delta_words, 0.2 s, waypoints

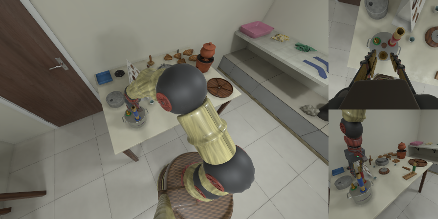R -231 729 484, -23 93 29, 75 -2 66, 45. Camera 1825, 0 85 53, 100 0 0

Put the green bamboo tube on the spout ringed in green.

R right 11 up 19 away 4 cw 1 open 13
